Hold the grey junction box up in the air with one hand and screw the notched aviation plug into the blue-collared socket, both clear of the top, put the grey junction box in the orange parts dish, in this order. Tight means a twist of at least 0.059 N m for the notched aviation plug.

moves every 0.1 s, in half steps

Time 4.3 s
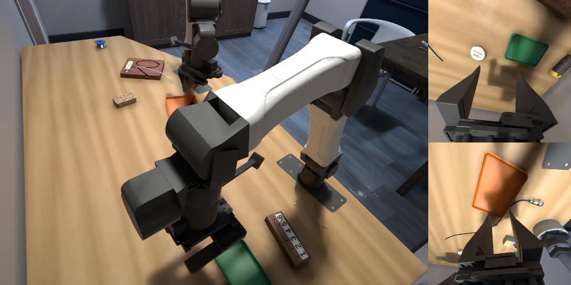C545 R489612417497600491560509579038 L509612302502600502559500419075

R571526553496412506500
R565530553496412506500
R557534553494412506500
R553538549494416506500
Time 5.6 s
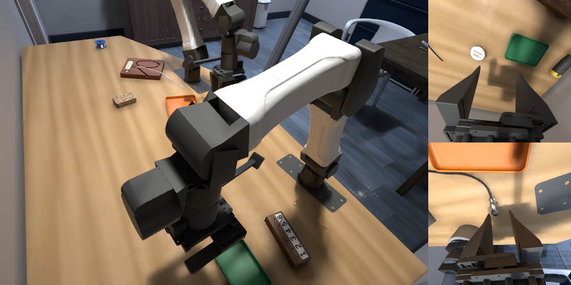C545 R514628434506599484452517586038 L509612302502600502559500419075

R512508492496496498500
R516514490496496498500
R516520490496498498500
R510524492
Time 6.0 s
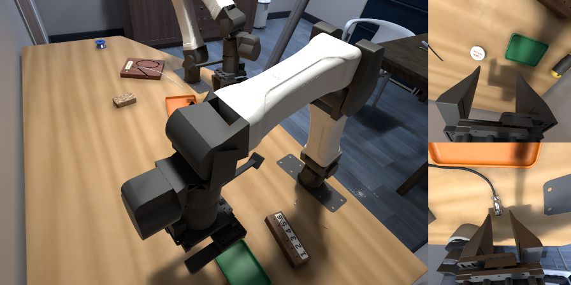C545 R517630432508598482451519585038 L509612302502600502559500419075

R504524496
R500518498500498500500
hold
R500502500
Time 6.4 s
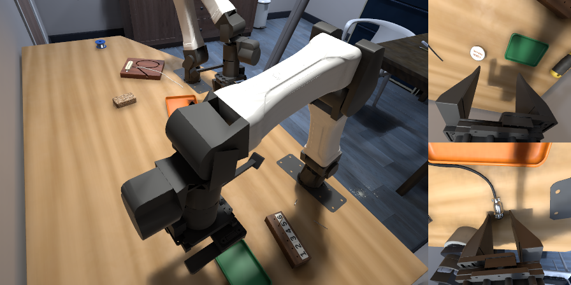C545 R518633431509598482451520585038 L509612302502600502559500419075

hold
R500502500500500500462 L500500500500500500463
hold
hold
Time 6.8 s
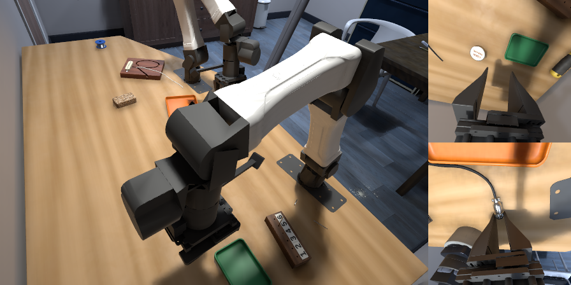C545 R518633431509598482451520585017 L509612303502600502559500419038

hold
hold
R492480504500502500500
R482444510500504500500
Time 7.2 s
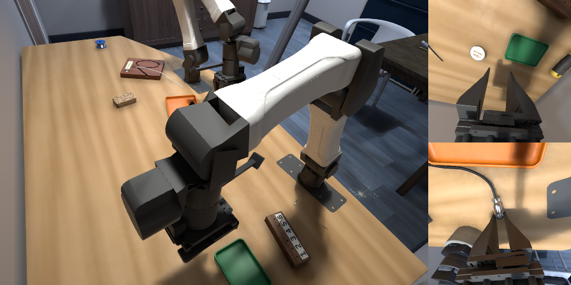C545 R516631432508598482451520585017 L509612303502600502559500419038

R482424504500524492500
R488430490502552480500
R494452476503572472500
R497468468505578470500
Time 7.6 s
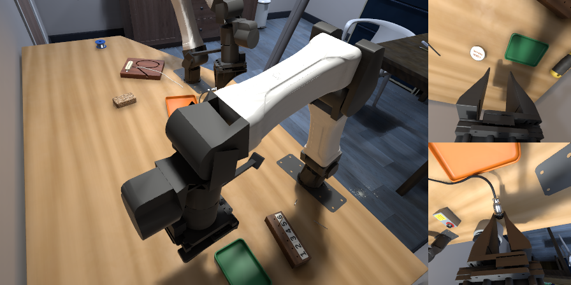C545 R514619430515597479488523597017 L509612303502600502559500419038

R501478460505580470500 L484500504494500510500
R503482454505580470500 L458498515486500524500
R503482448503582468500 L431492527479500540500
R503478444503582466500 L411484540475500553500
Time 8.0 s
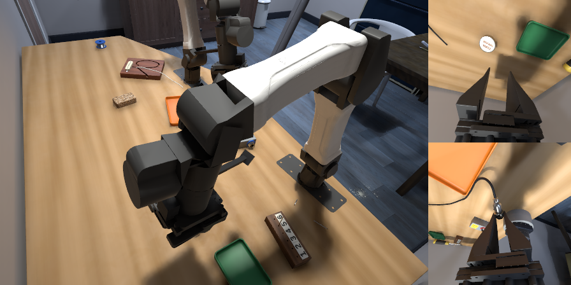C545 R515616421522594473545515588017 L499612306483598491558503419038

R499478440503578464500 L407474550477500558500
R495478432503578464500 L409466560481502560500
R486476426501578464500 L419456568487504560500
R482472424501578462500 L429448573491504562500
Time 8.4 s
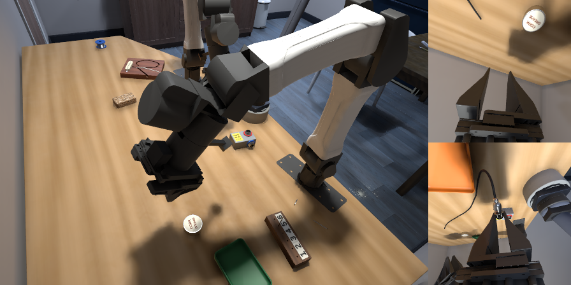C545 R513612408526588462585497552017 L482605318445581481553517417038

R474470423501578460500 L444442577495506562500
R466466421499576458500 L454440579499508560500
R458464419499574458500 L466436581503510558500
R448460417497576456500 L478430584505510558500
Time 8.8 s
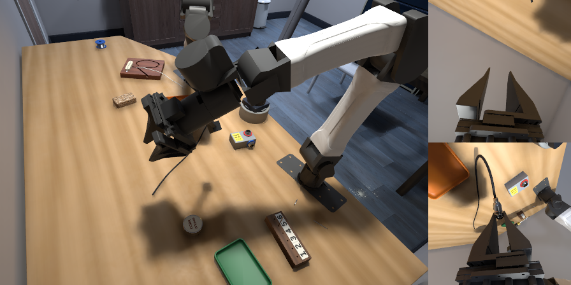C545 R506606393527581448595470503017 L473592333416551485537536415038

R438458415497574456500 L492428584507512556500
R428456413495572454500 L502428580509514554500
R416452414493572452500 L510434574511514548500
R406448422491572452500 L515444566511514542500
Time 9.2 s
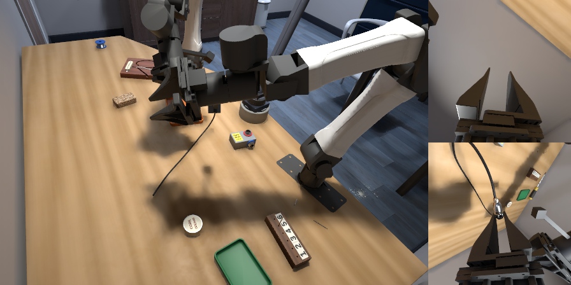C545 R491597377521572434572443461017 L473578349402519496514551415038

R395444430491570452500 L519454558511512536500
R387444438489566452500 L521464546509510528500
R385446448487560454500 L515474532506508518500
R389448460487554458500 L508486516
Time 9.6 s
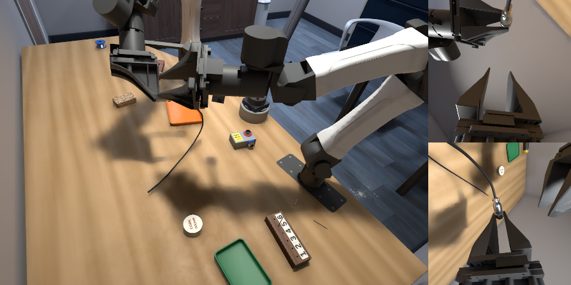C545 R472589367511563423534425443017 L476572356400504502500557418038

R401452470487544464500 L502496506500502504500
R420462480489534472500
R444474489492522482500
R474486495 L502500502
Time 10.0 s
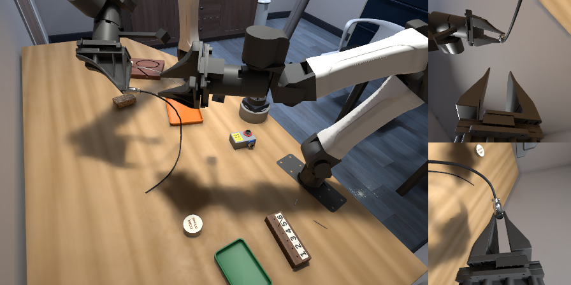C545 R456582363503557418503418443017 L476572357400502503499557418038

hold
hold
hold
L480510510494500500500
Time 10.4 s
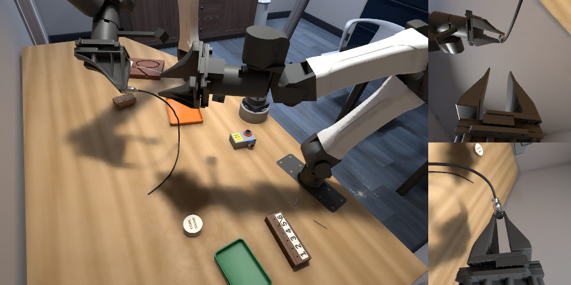C545 R456582363503557418503418443017 L476572357400502503499557418038

L460520519488500500500
R498494496 L447528525484500498500
L447526525484500500500
L455520525486500502500
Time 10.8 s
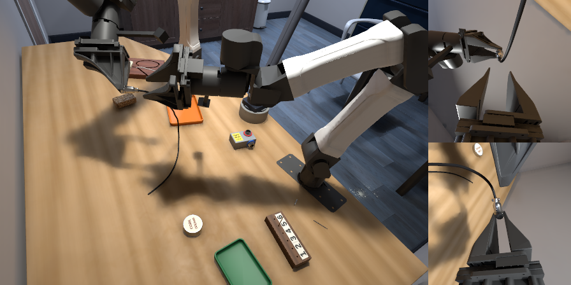C545 R455581363503556417503417444017 L467577361400503502500549413038

L466516519488500502500
L478508510
hold
hold
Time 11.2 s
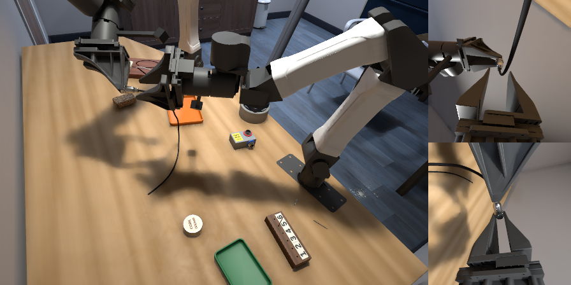C545 R455581363503556417503417444017 L463580363400503502499544410038

hold
L484498504500500504500
L472500507
L468504507498500504500
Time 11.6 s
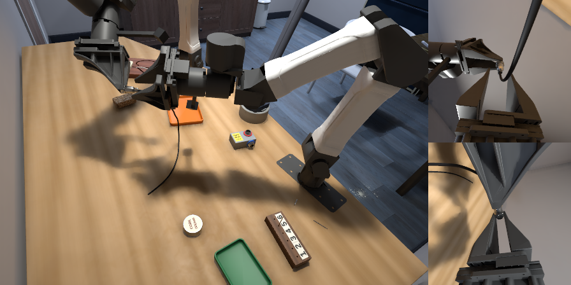C545 R455581363503556417503417444017 L460580364400502502499544410038

L474502505
L482500504
hold
hold
hold
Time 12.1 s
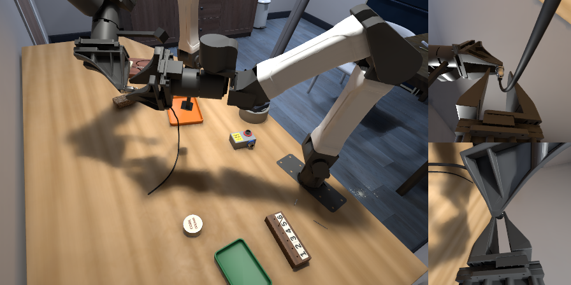C545 R455581363503556417503417444017 L457581364400501502498544410038

L498496500500500502462
hold
hold
hold
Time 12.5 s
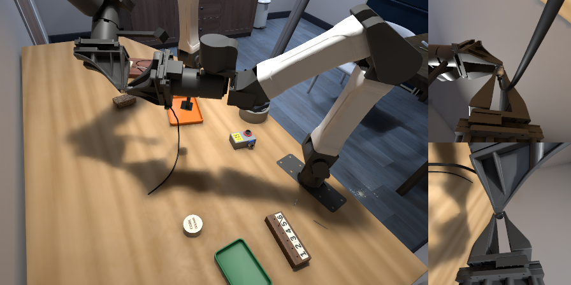C545 R455581363503556417503417444017 L457581364400501502499544410013

hold
L498498502
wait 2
R500496498498500498540
R500496498498500498540
R500498498500500500538
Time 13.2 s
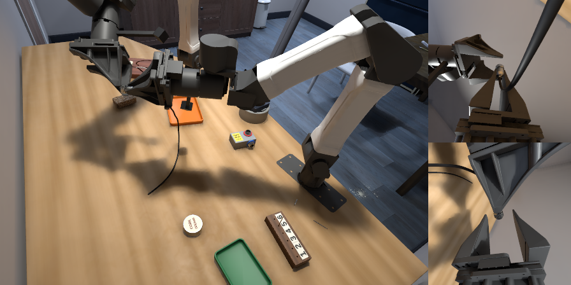C545 R455581363503556417502417444057 L457581364400501502499544410013

R500500498500500500500
hold
hold
R496498502
R492494508
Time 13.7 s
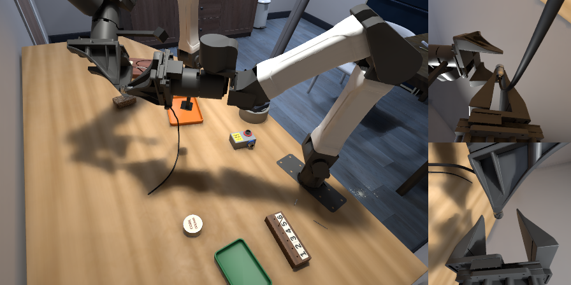C545 R455581363503556417502417444066 L457581364400501502499544410013

R484490518
R475482529
R475478537504498498500
R489484538510496492500
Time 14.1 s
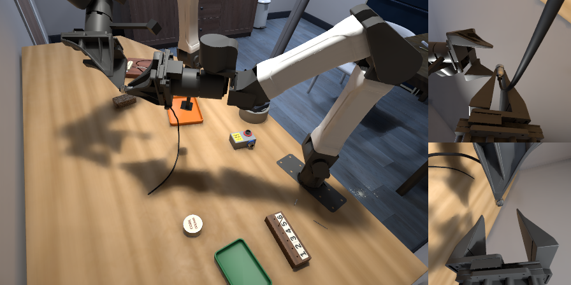C545 R451579369504558419501419442066 L457581364400501502499544410013

R525502530516494486500 L500498490500498500500
R572526517524494482500 L501496470500492500500
R602542514532494479500 L507492450500488502500
R620546520534494481500 L513488430500484502500
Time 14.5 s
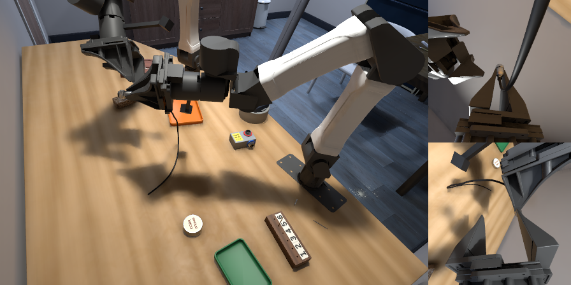C545 R465584372516570430495430429066 L458581357400501496504544410013

R623546527536494485500 L518488416500480502500
R619546536536492489500 L520490414500478502500
R619550534540488493500 L526494413500478502500
R619556530542484499500 L530496413502478500500
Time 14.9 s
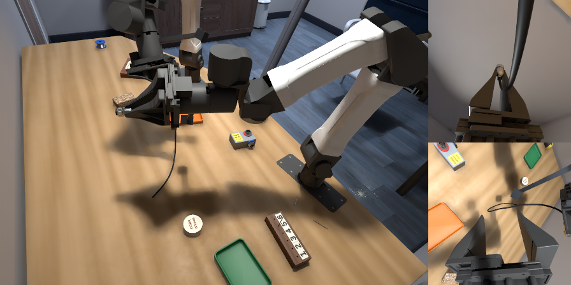C545 R489594378525584451496451413066 L462580340402501482517544412013

R620560522542478505500 L532494415502478500500
R616562510542474513500 L532494421500480502500
R614568504542468517500 L531494431500482502500
R610572504538466521500 L529496441500484502500
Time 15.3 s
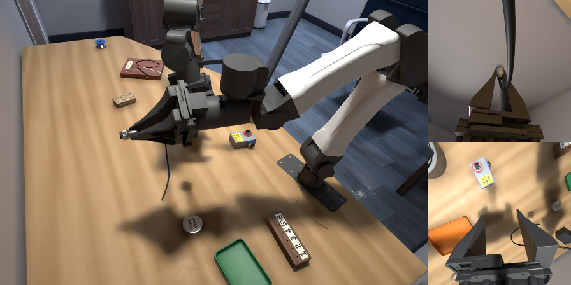C545 R512606379524595481517477404066 L468579326405501468529544415013

R600576512534468521500 L525496451500486502500
R588576518528470521500 L523498460500488500500
R562570521520478518500 L515496472500492500500
R536564513510486510500 L508494484500496502500
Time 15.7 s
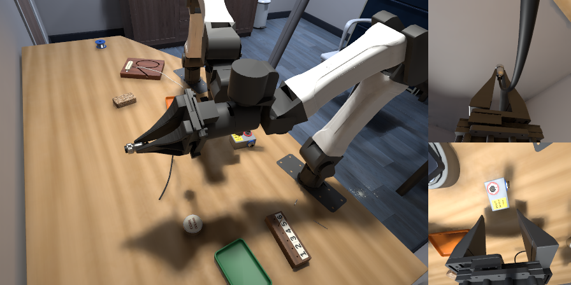C545 R527620382513599501536496407066 L471579319408501462535544417013

R518548508504494504500
R506526504
hold
R498506500
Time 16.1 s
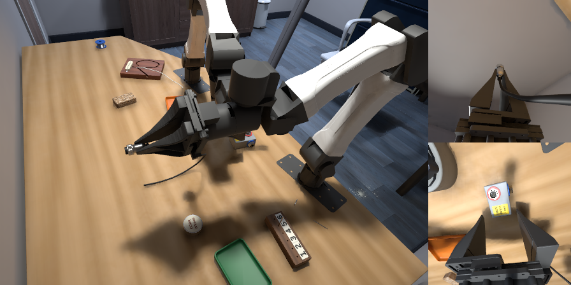C545 R529624383512599501537497407066 L471579318408501462535544417013

hold
hold
hold
hold
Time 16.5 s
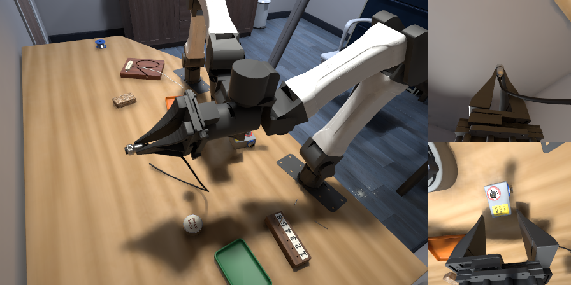C545 R528624383512599502537497407066 L471579318408501462535544417013

hold
hold
hold
hold
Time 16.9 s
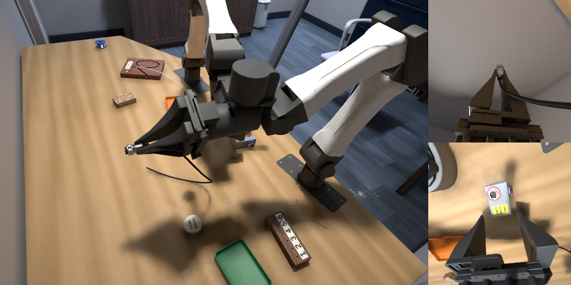C545 R528624383512599502537497407066 L471579318408501462535544417013

hold
hold
hold
R500508500
R502520500
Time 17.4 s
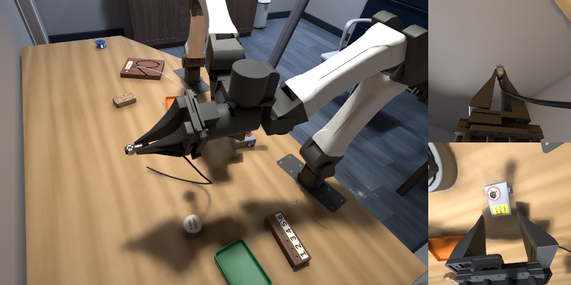C545 R529624383512599502537497407066 L471579318408501462535544417013

R500532498502498500500
R500540498
R504542500
R502536502
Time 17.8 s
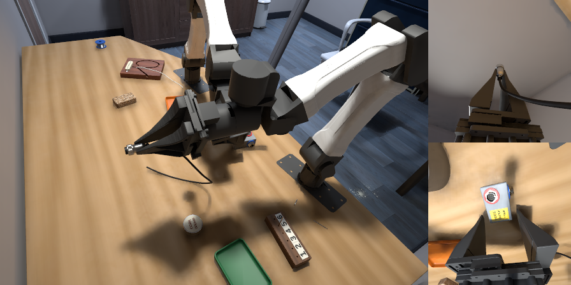C545 R529630383512599502538497408066 L471579318408501462535544417013

R500528500
R500518500
hold
hold
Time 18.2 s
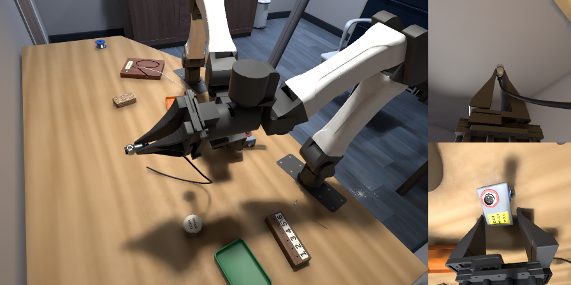C545 R529634382512599502538497408066 L471579318408501462535544417013

hold
R500506502502500500460
R500506502502500500460
R502504504502500500460
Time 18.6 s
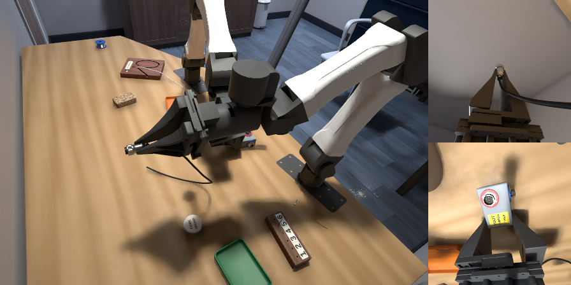C545 R529634382512599502538497407045 L471579318408501462535544417013

R502504502502500500490
R498486502500500500490
R494452500500500500490
R482422488488490498500
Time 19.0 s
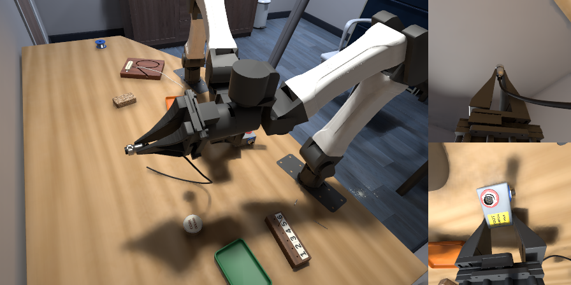C545 R528630383511599503539499408044 L471579318408501462535544417013

R455404467466478499500
R425404454448468501500
R407410450442464507500
R399418456440464517500 L502494518500510504500
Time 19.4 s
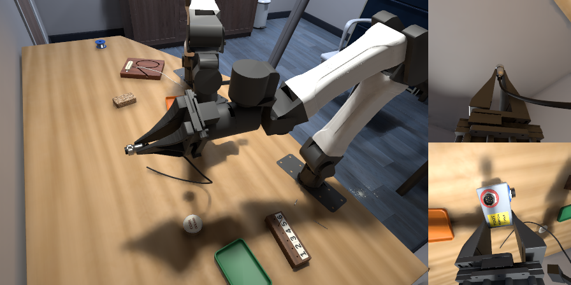C545 R512613374510596473557472423044 L471579319407501462534544417013

R397420464442464523500 L503492548502528508500
R395420472447468529500 L510490576504544510500
R393418476449472535500 L518488602504558512500
R394416484451476541500 L530488609502562512500
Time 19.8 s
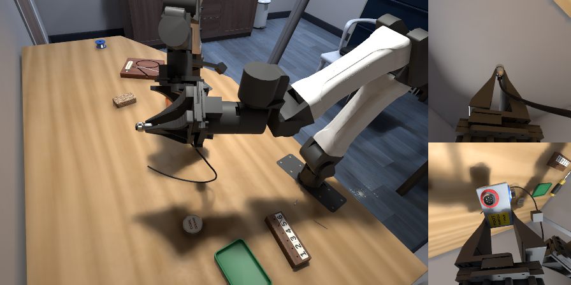C545 R494601369501584446576464446044 L473579332401497487510547412013

R390412492453478545500 L542490613502564512500
R390406500455484547500 L552494607500562510500
R390400506459486551500 L560498607498564508500
R402400512463490553500 L558502595498558506500
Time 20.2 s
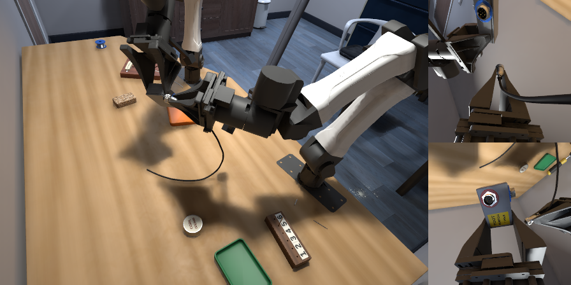C545 R470583370483562423592482466044 L484578356407491535465547419013

R416404512467494553500 L548506585498554504500
R448420509473498543500 L523508568498540502500
R486440500481500530500 L489506546498522502500
R506460496486500516500 L474502525
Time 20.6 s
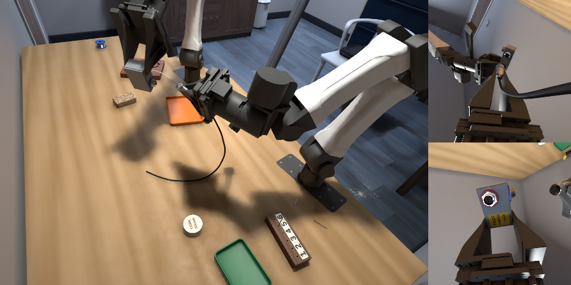C545 R462572372471546416595502468044 L486580367417491555447546429013

L480498510
R502480494492500504500
hold
hold
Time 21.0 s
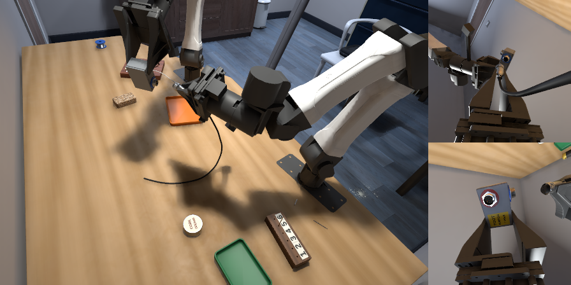C545 R463571371471545416595503469044 L485580368417491556447546429013

R500482496
hold
L488494504500498502500
L476496508502496500500
L468498513
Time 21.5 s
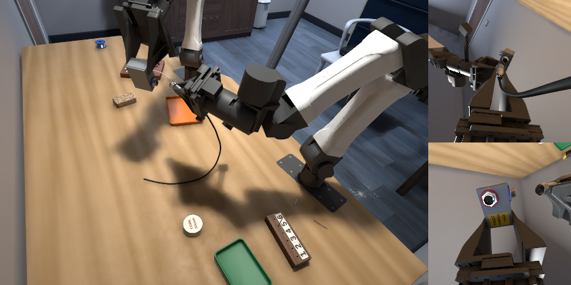C545 R463571371471545416595503469044 L482581369416492554449547428013

L468498513502498500500
L470496513
L476492510
L484492506
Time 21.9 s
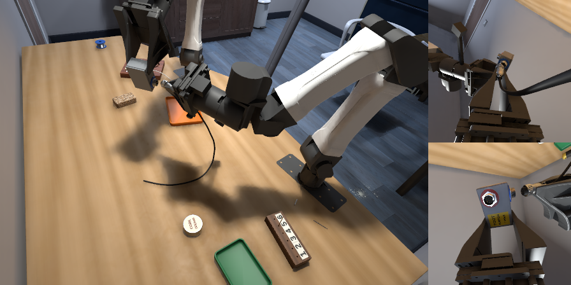C545 R463571371471545416595503469044 L477581372416492554449549429013

hold
hold
hold
hold
L494494502
